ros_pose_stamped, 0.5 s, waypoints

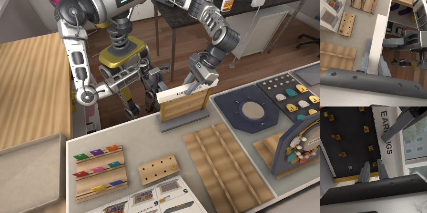R 443 -139 1000, 96 -30 -2, 2 0 100, 22. L 500 -98 1047, -24 -44 -86, -87 49 -1, 26. Base. Camera 677 -439 1491, -38 40 -83, 76 65 -3
right_pose: {position: {x: 0.4431, y: -0.1388, z: 0.9997}, orientation: {x: 0.573, y: 0.425, z: 0.414, w: 0.565}}
right_gripper: {position: 0.0223}
left_pose: {position: {x: 0.4996, y: -0.0976, z: 1.0474}, orientation: {x: 0.486, y: -0.834, z: 0.134, w: 0.224}}
left_gripper: {position: 0.0256}
base: {forward: 0.0000, left: 0.0000, turn_left: 0.000}

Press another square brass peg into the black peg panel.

right_pose: {position: {x: 0.3907, y: -0.1751, z: 0.9496}, orientation: {x: 0.694, y: 0.391, z: 0.426, w: 0.429}}
left_pose: {position: {x: 0.5004, y: -0.0965, z: 1.0425}, orientation: {x: 0.490, y: -0.833, z: 0.129, w: 0.222}}
left_gripper: {position: 0.0000}
base: {forward: 0.0003, left: -0.0002, turn_left: 0.000}
